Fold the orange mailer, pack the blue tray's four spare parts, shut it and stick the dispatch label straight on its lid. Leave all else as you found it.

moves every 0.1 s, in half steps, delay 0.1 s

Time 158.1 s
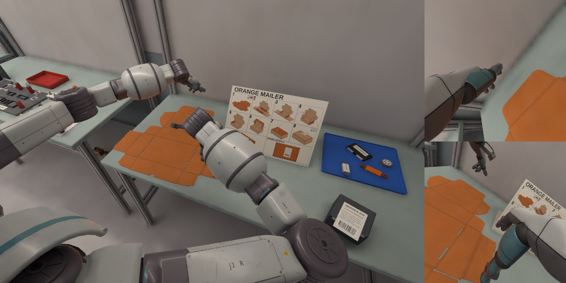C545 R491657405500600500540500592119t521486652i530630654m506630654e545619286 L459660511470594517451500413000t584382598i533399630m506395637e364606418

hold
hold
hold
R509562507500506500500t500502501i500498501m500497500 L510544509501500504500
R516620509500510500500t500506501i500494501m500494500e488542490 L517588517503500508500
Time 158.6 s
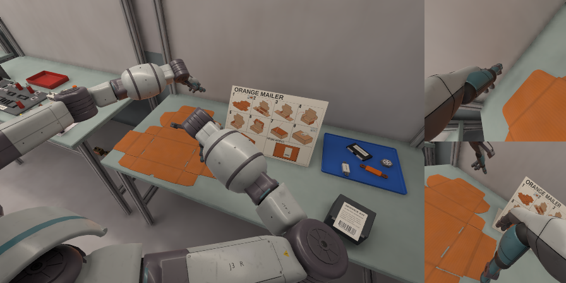C545 R491657405499600499542501591119t521486652i530630654m506630654e545619286 L459660511470594517451500413000t584382598i533399630m506395637e364606418

R515638507t500509501i500491501m500491500e486546488 L522614521504500510500
R509608505500504500500i500491500m500490500e490536488 L520600521505500507500
R502576500t500506500i500496500m500495500 L510580509
R498550498t500505500i500496500m500495500 L502556500504500501500
R497536494i500498500m500498501 L498530500
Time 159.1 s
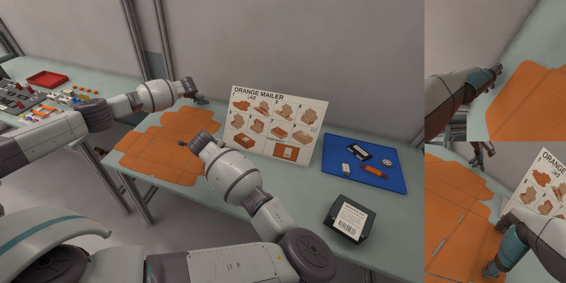C545 R493683407500600500546501589100t522498653i530618655m506618653e542629284 L463684515465592519451499413000t584382598i533399630m506395637e380614411

Rt500512501i500491500m500494501
Rt501520501i500486501m501490501
Rm501490501
Rt501517501i500489501
R501534496t501512501i500493501m500494501
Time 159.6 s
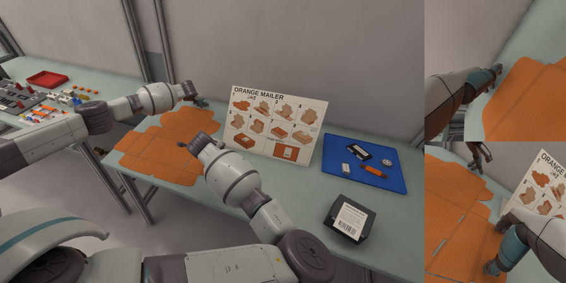C545 R493683407500600500546500589091t521503653i530613655m506616653e542629284 L463686515465591520451500413000t584382598i533399630m506395637e381617410

Rt501507500i500495500m500496501 L503504506
Rt501503500i500498500m500498501 L505506507
Rt501502500i500499500
Rt501501500m500499501
Ri501500500
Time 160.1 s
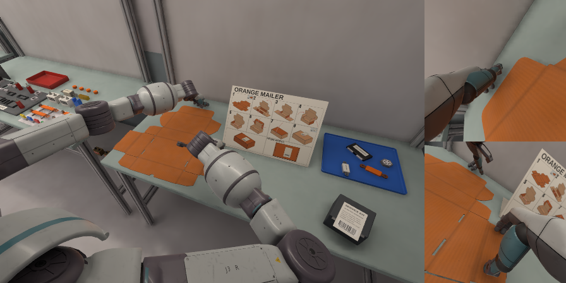C545 R493683407500600500546500589090t521504653i529613655m506615653e542629284 L463686515465591520451500413000t584382598i533399630m506395637e382616410

Rt501500500
R501536496t500499500i500501500
R501540496m500500501
R501542496
R501544496
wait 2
R501546496 L503508504
L503512504
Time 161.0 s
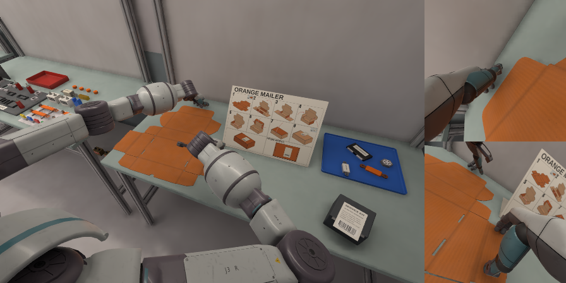C545 R493683407500600501546500589090t521503653i530613655m506614653e542629284 L463686515465591520451500413000t584382598i533399630m506395637e382616410

L503516506
L503518506
L503518504
L503518504
L503506504
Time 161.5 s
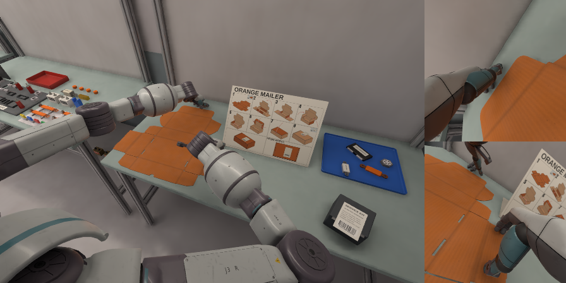C545 R493683407500600501546500589090t521503653i529613655m506614653e542629284 L463688515465591520451501413000t584382598i533400630m506395637e383617409

hold
hold
hold
hold
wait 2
L502508500
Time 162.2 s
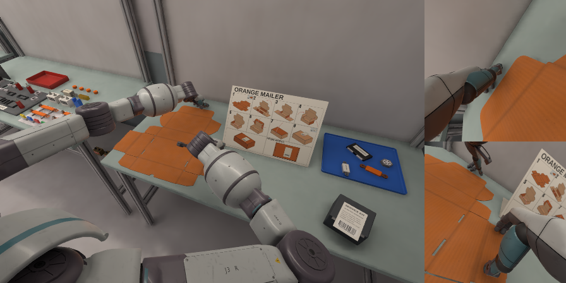C545 R493683407500600501546500589090t521503653i529613655m506614653e542629284 L463688515465591520451500413000t584382598i533400630m506395637e382617409

L500508498
L499508496
L499508496
L501508494
L499508496i500500499
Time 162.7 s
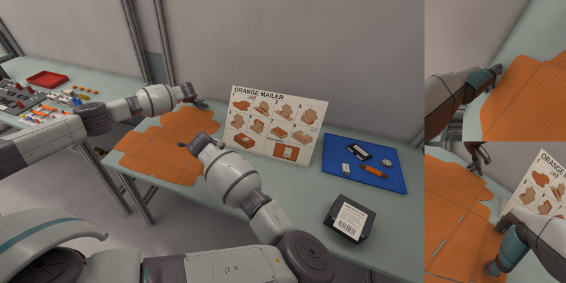C545 R493683407500600501546500589090t521503653i529613655m506614653e542629284 L462688513465591520451501413000t584382598i533399630m506395637e379618410

L499508496
L499508494
L505506505i500503500
Li500505500
Li500505500
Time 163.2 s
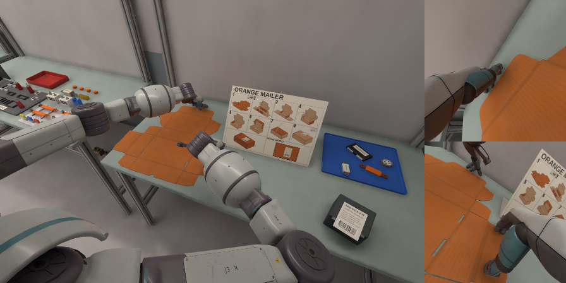C545 R493683407500600501546499589090t520503653i529612655m506614653e542629284 L461688513465591520452500412000t584382598i533398630m506395637e377619411

hold
Li501504499
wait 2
L504500499i500504499
L504492497498502498500i500505499
L504486497495502495500
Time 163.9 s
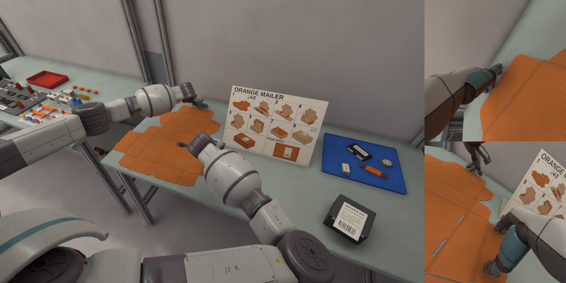C545 R493683407500600501546499589090t520503653i529612655m506614653e542629284 L461687513465591520452500412000t584382598i534398630m506395637e377618411

L502486500490502488500
L502490502482500479500
L500494502477500470500i500507498
L500496502474500466500
L498496502474498466500
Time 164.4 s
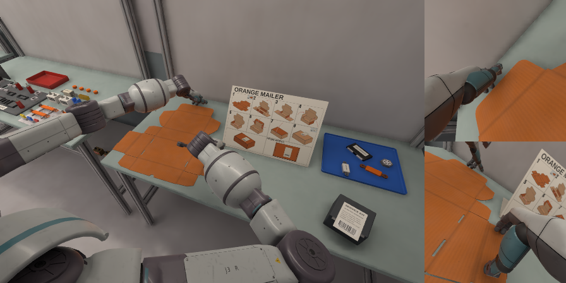C545 R493683407500600501546499589090t520503653i529612655m506614653e542629284 L461683512481598507452497412000t584382598i533398630m506395637e371618414

L502496500476496466500i500507498
L500498500475496464500
L500498498474496464500
L502498498476492468500e470512503
L505498495483480474500
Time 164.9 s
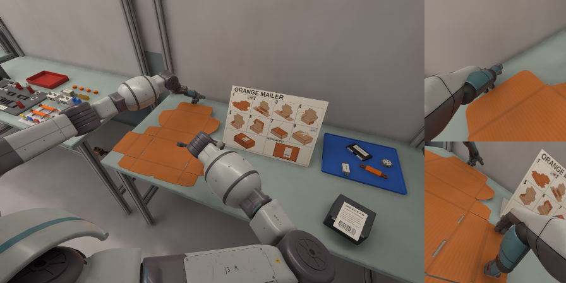C545 R493683407500600501546499589090t519502653i530612655m506614653e542629284 L462680511512598486454492411000t584382598i533399629m506395637e363621415

L509500492487468482500i500501500
L513500494489464486500i500496501
L513500496490462490500i500495501
L513500496491460493500
L515498495491460497500i500498501
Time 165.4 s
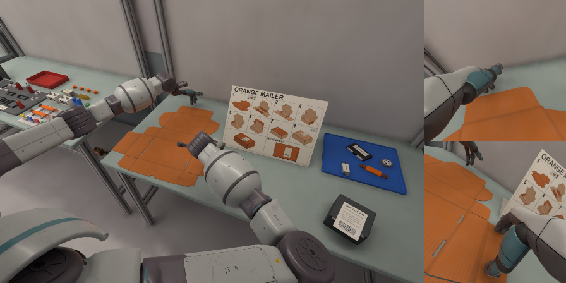C545 R493683407500600501546499589090t520503653i530612655m506614653e542629284 L464678508531593482481488403000t584382598i533401629m506395637e357625415

L516500497492460501500
L516502499495462505500
L519512503501466518500
L517520507508472533500
R501546496 L517520505511488543500
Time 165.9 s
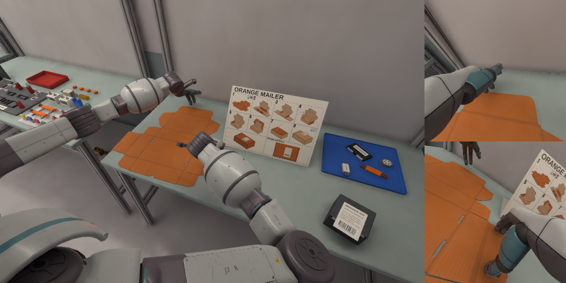C545 R493683407500600501546499589090t519503653i530612655m506614653e542629284 L467678507530595490515485402000t584382598i533399630m506395637e362625414

L511514504510502547500
L505512503508510549500
L502510502506514550500
L500510498508518549500
L497506496510522545500e544478482
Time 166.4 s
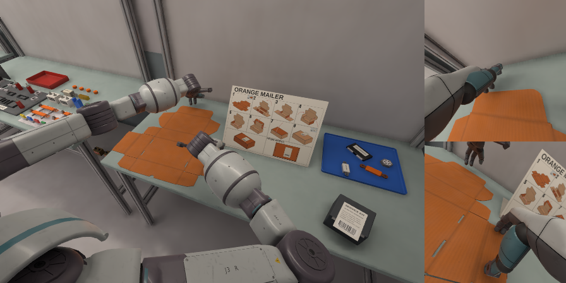C545 R493683407500600501546499589090t519503653i530612655m506614653e542629284 L467681508491600498515500401000t584382598i533399630m506395637e385616408

L493494495511520539500
L490472491507516527500
L492444479498508511500
L489412473491502497500e430460542
L486396466487500494500e430446542
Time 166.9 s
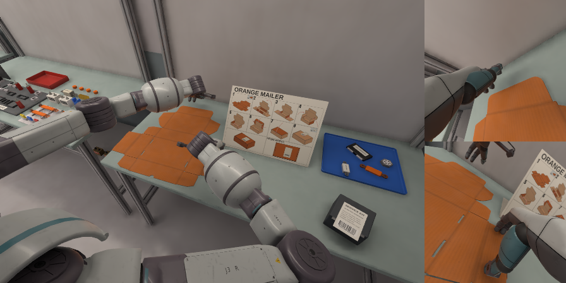C545 R493683407500600501546499589090t520503653i530612655m506614653e542629284 L463671503469595507501507400000t584382598i533399630m506395637e385612409

L485400462485500494500e441448534
L487406460485498496500e451456523
L488420464488498500500e466462516
L494454479490500502500
hold
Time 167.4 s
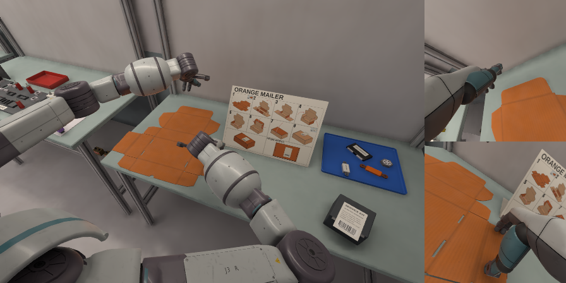C545 R493683407500600501546499589090t519503653i530612655m506614653e542629284 L459647492473596499501499400000t584382598i533399630m506395637e370600418

L505504505
hold
hold
hold
L503510506
hold
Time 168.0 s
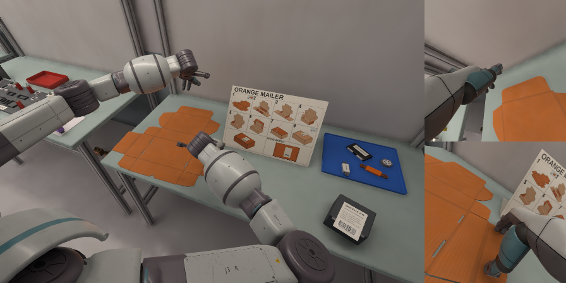C545 R493683407500600501546499589090t519503653i530612655m506614653e542629284 L459646492472596497501497400000t584382598i533399630m506395637e370599418

L505510507
hold
hold
hold
L506542535503524506500
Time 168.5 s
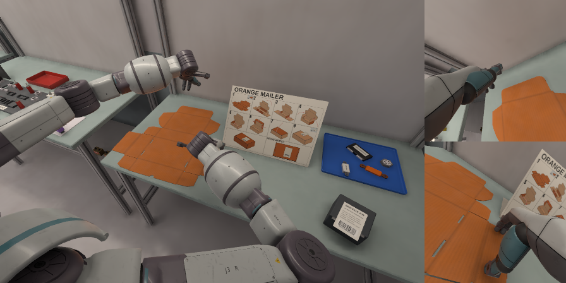C545 R493683407500600501546499589090t519503653i530612655m506614653e542629284 L459646492472596497501497400000t584382598i533399630m506395637e370599418

L508576568506548511500
L507598586507558515500
L511596585507558515500
L512616571506546511500e522540486
L513628555507530505500e533548480
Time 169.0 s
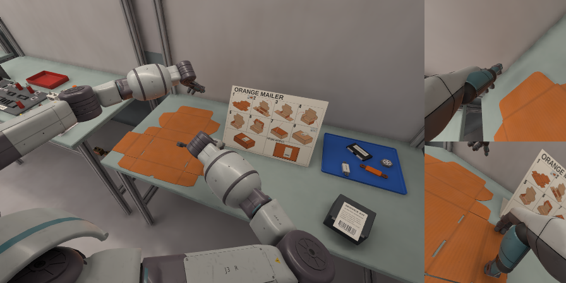C545 R493683407500600501546499589090t519503653i530612655m506614653e542629284 L460662507464593512465498406000t584382598i533399630m506395637e372605416

L510620533504514501500e532548476
L507596515
L503564504
L502540502
L502520502
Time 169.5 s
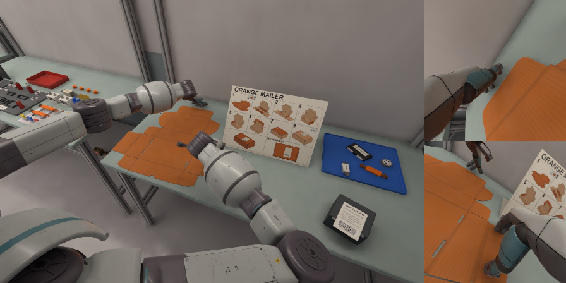C545 R493683407500600501546499589090t519503653i530612655m506614653e542629284 L461686514464591519453499412000t584382598i533399630m506395637e380615411

L503512504500502500500
L503510504
hold
hold
L502510502
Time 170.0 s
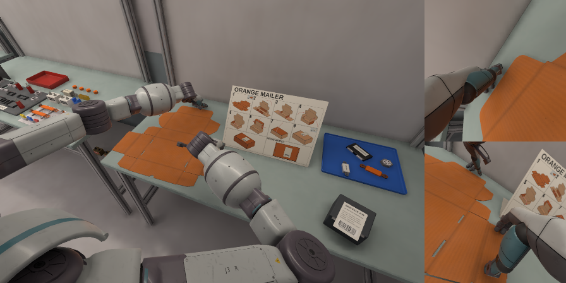C545 R493683407500600501546499589090t519503653i530612655m506614653e542629284 L461688514464591520452500412000t584382598i533399630m506395637e379616411

L502510500
L502510498i500501500
L502510498
L502510498
L502510498
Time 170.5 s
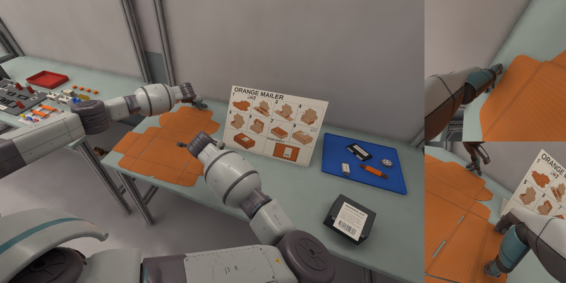C545 R493683407500600501546499589090t519503653i530612655m506614653e542629284 L460688513465591520452501412000t584382598i533399629m506395637e377617412

hold
L500510500
L500510498
L503508506
hold
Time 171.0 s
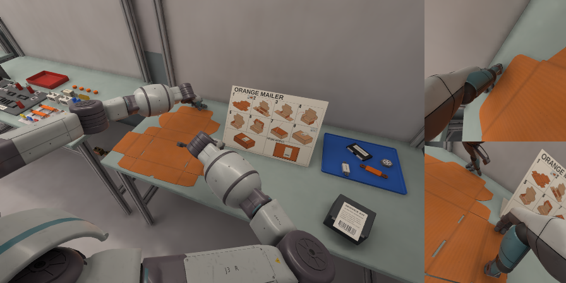C545 R493683407500600501546499589090t519503653i530612655m506614653e542629284 L460688512465591520452501412000t584382598i533398630m506395637e375617413

hold
Li501501501
hold
hold
L502510502
L502510498
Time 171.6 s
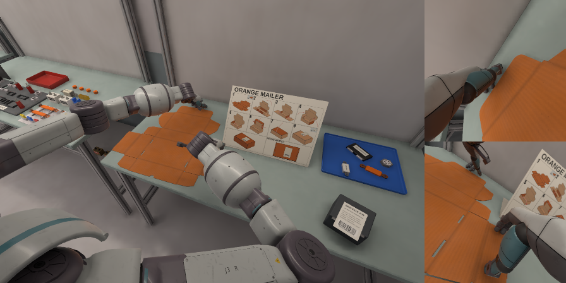C545 R493683407500600501546499589090t519503653i530612655m506614653e542629284 L460688513465591520453500412000t584382598i534400630m506395637e376617412

L502506498i500501500
L502504500
L502498502
L502492502498500498500i499504499
L503488504492500489500
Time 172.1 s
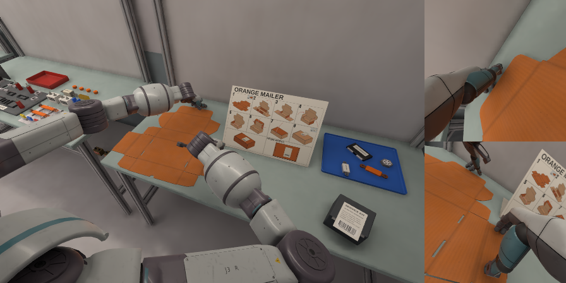C545 R493683407500600501546499589090t519503653i530612655m506614653e542629284 L460687512464591519453500412000t584382598i534398631m506395637e374617413

L501490504484500480500
L499490504479500473500i500505499
L498492502479500471500i500505498
L500496502484500480500
L502502502492500491500
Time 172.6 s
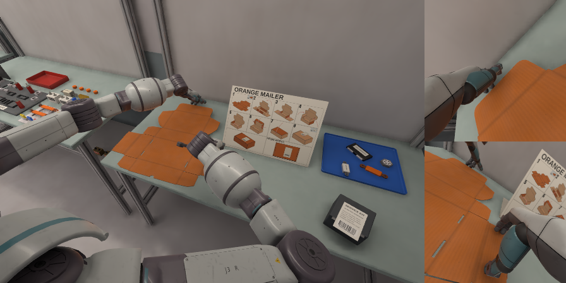C545 R493683407500600501546499589090t519503653i530612655m506614653e542629284 L460683512483598506453497412000t584382598i533399630m506395637e367617415

hold
hold
L504504499489498486500i501504499
L502502500481496473500
L500500500478494467500i501505499
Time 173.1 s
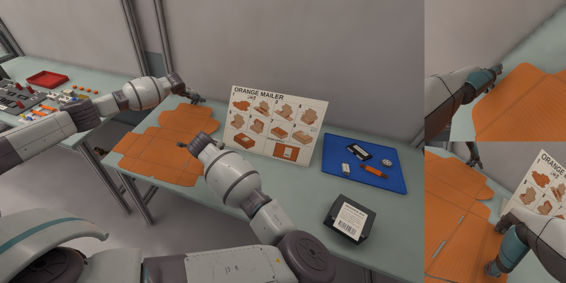C545 R493683407500600501546499589090t519502653i530612655m506614653e542629284 L460682511491600500454496411000t584382598i533399630m506395637e365617416

L502500500478492467500e468512503
L506500499478490467500
L506502497480486467500
L505504495480482467500
L507502495480480469500
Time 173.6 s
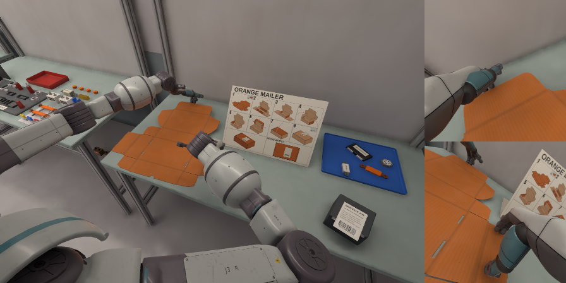C545 R493683407500600501546499589090t519502653i530612655m506614653e542629284 L461680510520596483462492408000t584382598i533400629m506395637e357621416

L509504494486474478500
L513504494490466488500
L517504493493460493500i499504500
L517504493495460495500
L517506495495460497500e500504500
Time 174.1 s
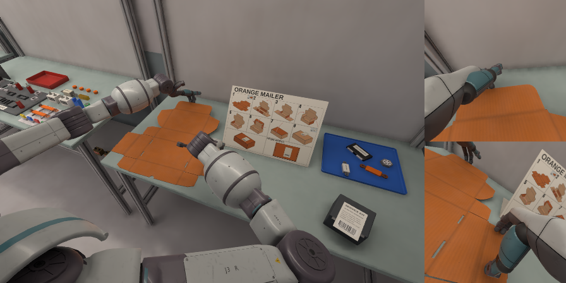C545 R493683407500600501546499589090t519502653i530612655m506614653e542629284 L463679508540590483488487402000t584382598i533400630m506395637e352626415

L518506497496460499500i499504500e510498500
L520506497498460500500
L520504497498460502500
L520506497499460504500i500504499
L522506498499460506500m501501500
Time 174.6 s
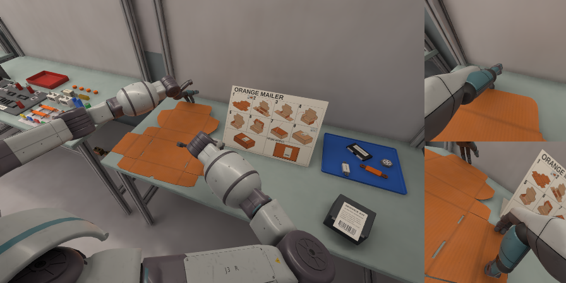C545 R493683407500600501546499589090t518502653i530612655m506614653e542629284 L467679508545589496523484404000t584382598i533400630m506394637e355627415

L522506500497466519500
L520498499495476531500
L517476493496488537500i500502500
L510464488498496537500m499504500
L507472491500500524500i499501500
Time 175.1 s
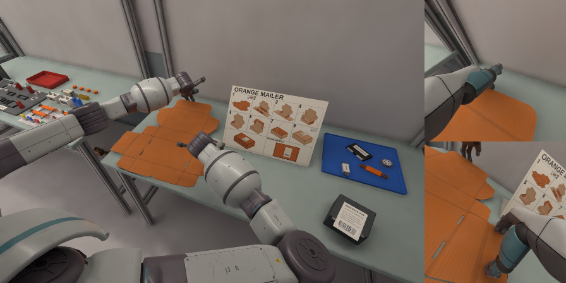C545 R493683407500600501546499589090t518502653i530611655m506614653e542629284 L469675508526597502545489411000t584382598i533402629m508392638e373620413

Li499500500m499505499
Li499500501m499505499
Lm499505499
L508508499499500504500i500500501m499505499
L506506501496508515500i500500501
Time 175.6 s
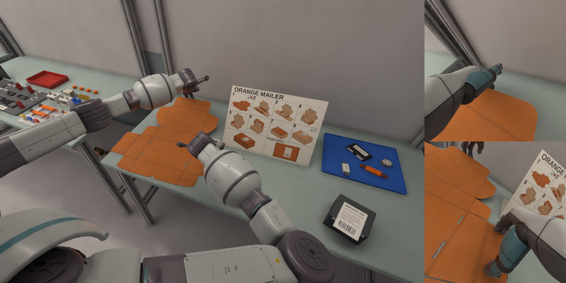C545 R493683407500600501546499589090t518502653i530612655m506614653e542629284 L468672507519598502545493411000t584382598i533401630m507394637e378615412

L504500501493516528500i500499500
L499480492496524533500m500503500
L495460481500528533500e490470512
L485448472501530530500
L482440467499532529500m500500501
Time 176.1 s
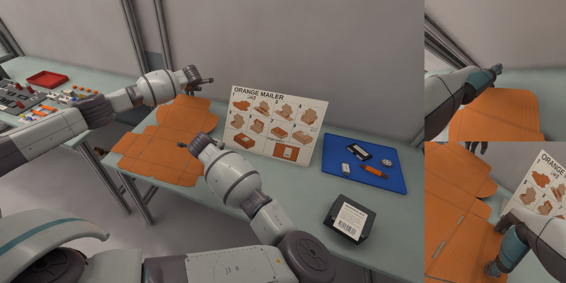C545 R493683407500600501545499589090t519502653i530612655m506614653e542630284 L466666504495600498528500404000t584382598i533400630m506398637e382610411

L481438461495528527500
L483434458492524524500m501499500
L485436458489518518500
L485442462488514514500m500499499
L492464479e489474508
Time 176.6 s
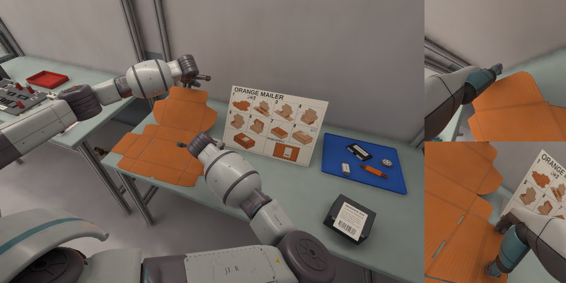C545 R493683407500600501546499589090t518502653i530612655m506614653e542630284 L459649492475597498506500400000t584382598i533400630m507396638e371604417

L499490496495502505500
L503504506
hold
hold
hold
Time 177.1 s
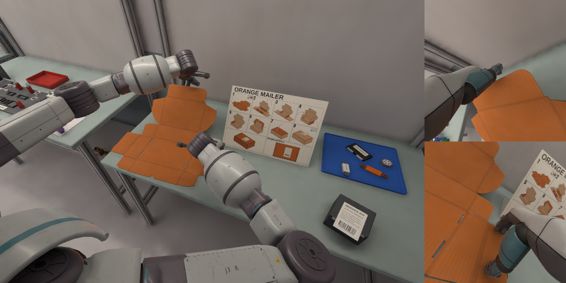C545 R493683407500600501546499589090t518502653i530612655m506614653e542629284 L458645490472596496504497400000t584382598i533400630m507395637e369600418

hold
L505504505
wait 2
L505506503
hold
L497486484498500498500
L487448449497500494500
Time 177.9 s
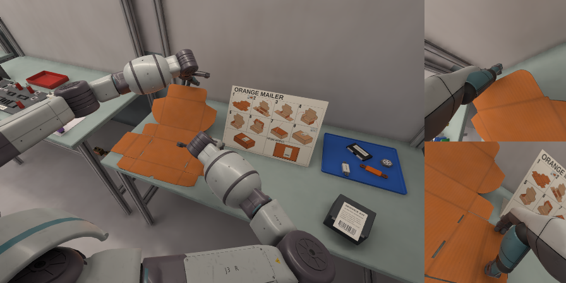C545 R493683407500600501546499589090t518502653i530612655m506614653e542629284 L458645490472596496504497400000t584382598i533400630m507395637e369600418

L476422419496498490500
L469420402496498489500e428484518
L468432396494500489500e424470517
L467442390494502489500e418440516
L464458384494504489500e413416513
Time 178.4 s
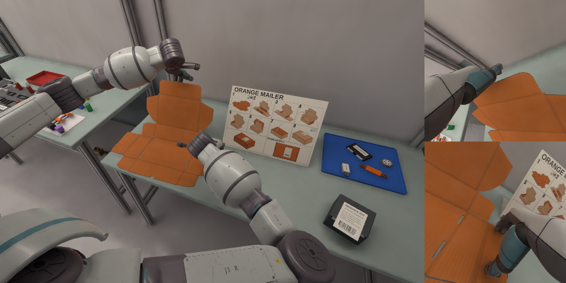C545 R493683407500600501546499589090t518502653i530612655m506614653e542629284 L452627469482598495504496400000t584382598i533400630m507394637e352597422

L461468381494506487500e412402507
L459484377490510488500m500502500e411400499
L458500375488514488500e412430495
L457518378486520490500e424484495
L457540381482528491500e424522495
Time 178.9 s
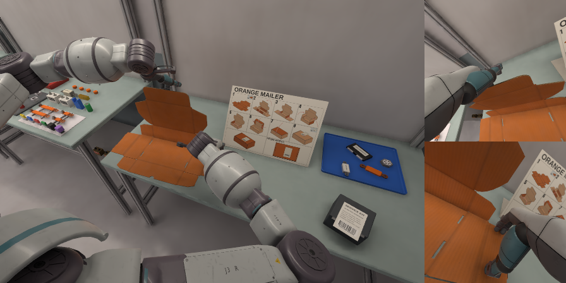C545 R493683407500600501546499589090t518502653i530612655m506614653e542629284 L441619436493600493495493400000t584382598i533400630m507395637e329575423

L462560399477536496500
L470578422474544502500
L479598447473548507500
L487606474473544509500
L496616499475536510500
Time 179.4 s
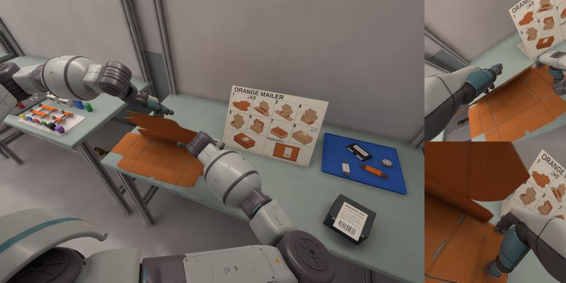C545 R493683407500600501546499589090t518503653i530612655m506614653e542629284 L431634411490597480462478410000t584382598i533400630m507396637e313585422

L506626521479524510500m500499501
L513628542490514504500
L521622561507506493500m500499500
L521602563516500487500
L517580552520498486500
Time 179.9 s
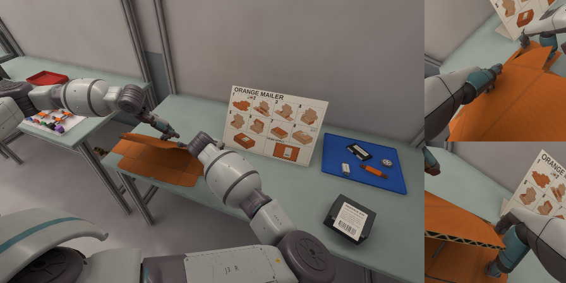C545 R493683407500600501546499589090t518502653i530612655m506614653e542629284 L431663416481594473446467422000t584382598i533400630m507395637e311602421

L512552534516500489500
L507530517m500499501
L503516508502500498500e498498500
L503510504i501499501e498498500
hold
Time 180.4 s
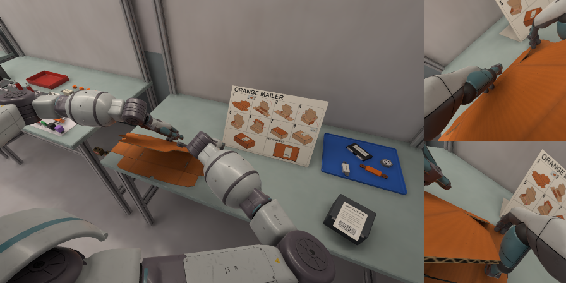C545 R493683407500600501546499589090t518502653i530612655m506614653e542629284 L434674424488598483444480419000t584382598i533400629m507395637e309608419

L503512504
L505516505
L505520505500498500500
L502522502502498500500i500499501
L500522498502500500500i500498502
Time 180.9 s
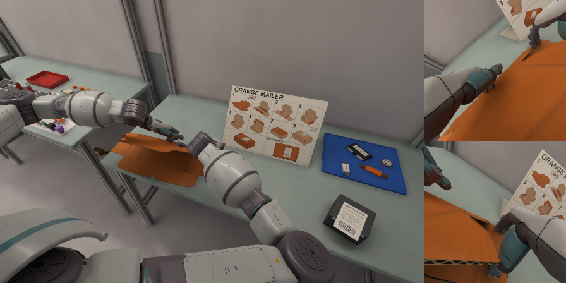C545 R493683407500600501546499589090t518502653i530612655m506614653e542629284 L434674424490598484445481419000t584382598i533400629m507395637e309609419

L500524498502500500500
L505504507498500502500
L506504509m500501501
hold
Li500498502
